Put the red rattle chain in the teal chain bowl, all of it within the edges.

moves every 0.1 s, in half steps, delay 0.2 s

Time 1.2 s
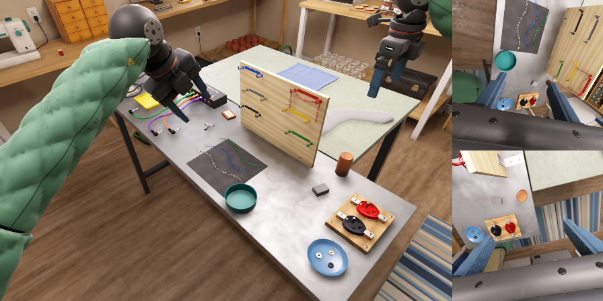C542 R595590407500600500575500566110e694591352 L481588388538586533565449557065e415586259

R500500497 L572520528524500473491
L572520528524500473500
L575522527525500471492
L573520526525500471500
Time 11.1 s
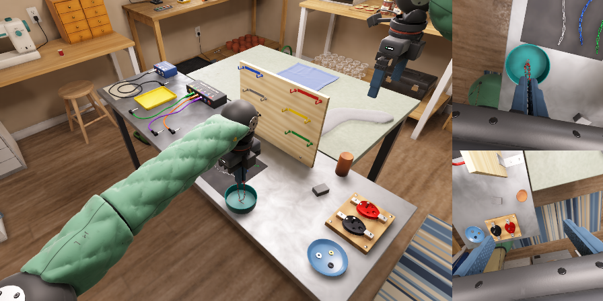C542 R595590407500600500575500566110e694591352 L501650381500600500575500566004e431594275

L501542496
L500536497
L500526497
L500516497
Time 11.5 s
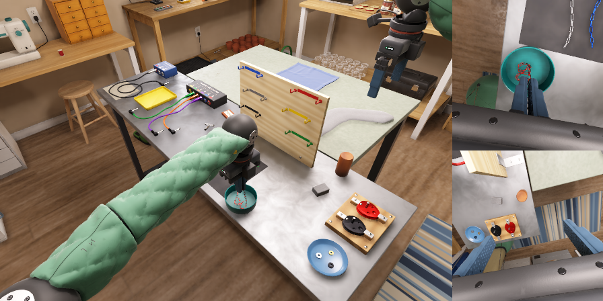C542 R595590407500600500575500566110e694591352 L502658381500600500575500566004e431599276

L500508497
hold
hold
hold
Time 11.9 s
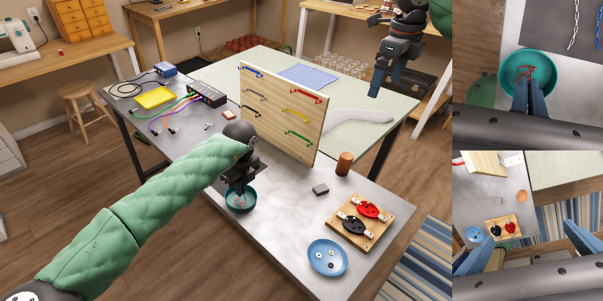C542 R595590407500600500575500566110e694591352 L501660381500600500575500566004e431600276

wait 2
L500504497
L500510497
L500520497
L500526497
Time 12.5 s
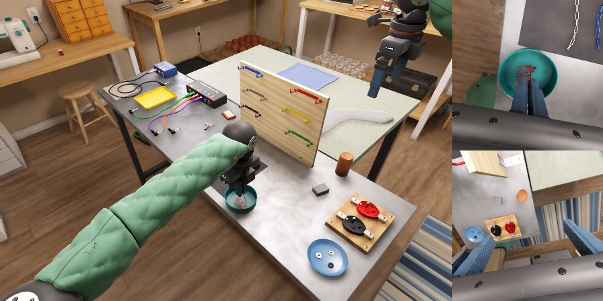C542 R595590407500600500575500566110e694591352 L501662381500600500575500566004e431601276

L500524497
L501514496502500501518
L501506496
hold
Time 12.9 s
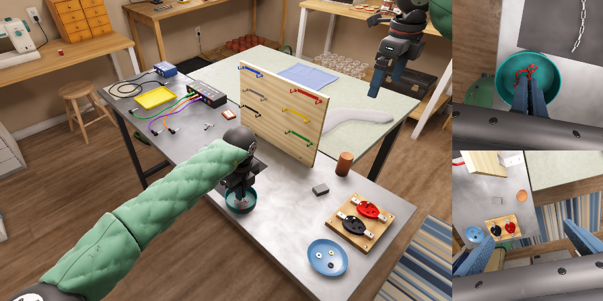C542 R594590407500600500575500566110e694591352 L502666381500600500575500566004e431603276

L500502497
hold
hold
L500498497
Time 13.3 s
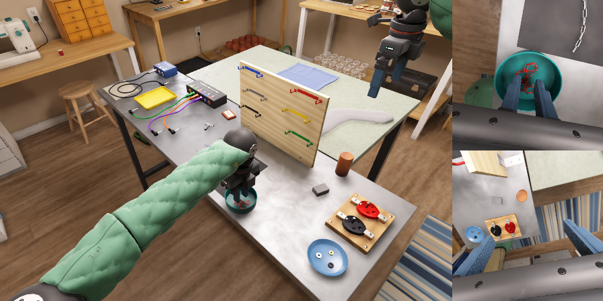C542 R595590407500600500575500566110e694591352 L501666381500600500575500566022e431603276

L500492497
L500484497
L500470497
L500456497
L500440497
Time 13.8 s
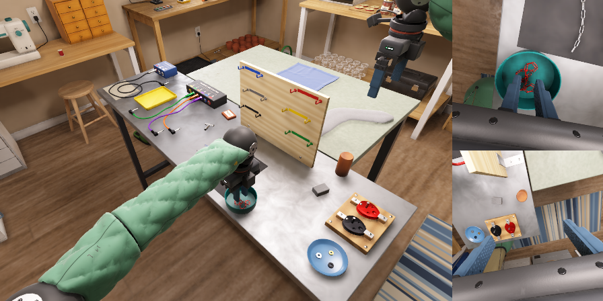C542 R595590407500600500575500566110e694591352 L501663381500600500575500566022e431601276

L500428497500500500540
L501422496500500500540
L502424497500500500540
L500436497500500500539
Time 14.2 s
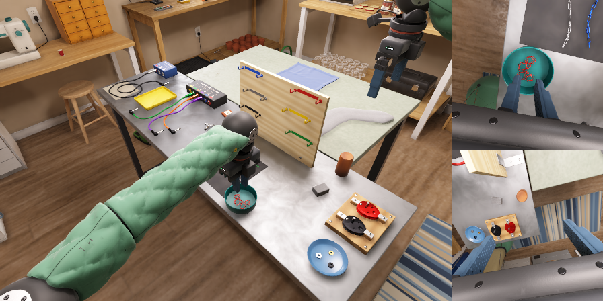C542 R595590407500600500575500566110e694591352 L501650381500600500575500566027e431594275

L500450497
L500466497
L500480497
L500490497
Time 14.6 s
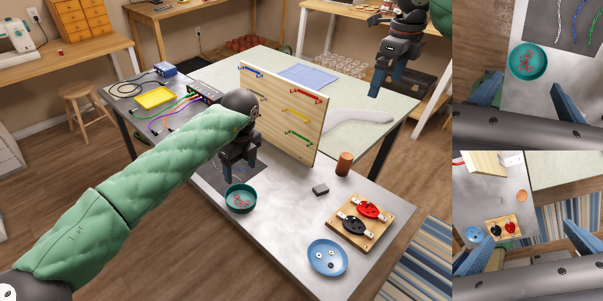C542 R595590407500600500575500566110e694591352 L502636381500600500575500566077e432588275

hold
hold
hold
hold
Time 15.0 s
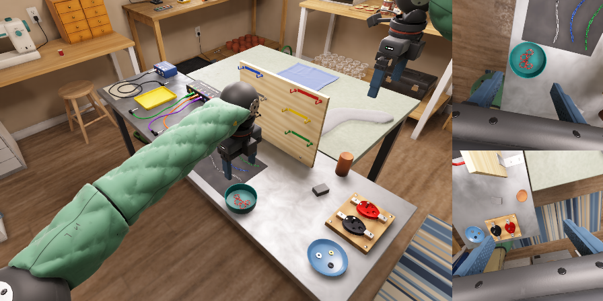C542 R595590407500600500575500566110e694591352 L502635381500600500575500566077e432587275

hold
hold
hold
hold
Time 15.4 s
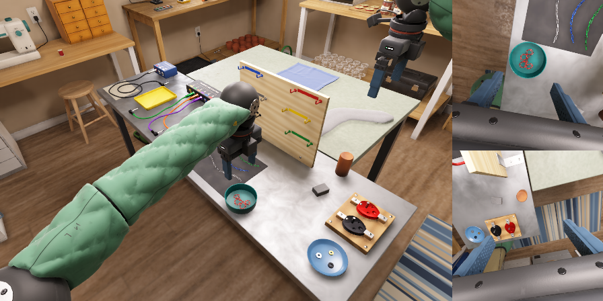C542 R595590407500600500575500566110e694591352 L502635381500600500575500566077e432587275

hold
hold
hold
hold
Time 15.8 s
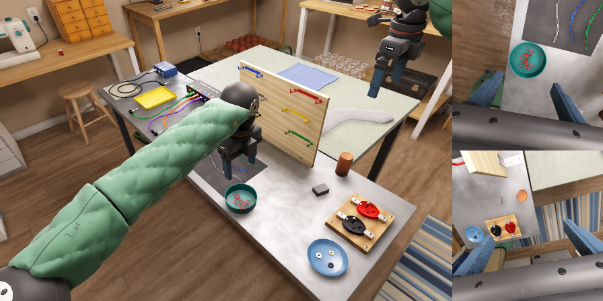C542 R595590407500600500575500566110e694591352 L502635381500600500575500566077e432587275

done
